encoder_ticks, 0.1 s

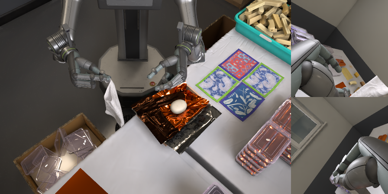R joints 55 16 95 43 -60 78, 818 -57 1163, 25 96 -10, 97 -25 2, 0, tips 14 50 148, 22 61 150, 8 54 74, -12 51 67, -26 49 60. L joints 50 18 107 29 -74 85, 798 116 1119, 43 -86 -26, -89 -45 0, 24, tips 18 -27 148, 18 -85 149, 8 -52 89, -12 -48 78, -26 -46 71. Torso joints 596. Camera 1337 61 1842, -55 2 -84, 1 100 2
2676,2228,3129,2538,1361,2939,0,14,50,148,22,61,150,8,54,74,-12,51,67,-26,49,60,2622,2250,3262,2378,1208,3019,24,18,-27,148,18,-85,149,8,-52,89,-12,-48,78,-26,-46,71,596

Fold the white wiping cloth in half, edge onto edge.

2676,2228,3129,2538,1361,2938,0,19,65,143,23,46,144,8,54,74,-12,51,67,-26,49,60,2622,2250,3262,2378,1208,3019,24,18,-27,148,18,-84,149,7,-52,88,-12,-48,79,-25,-46,71,596
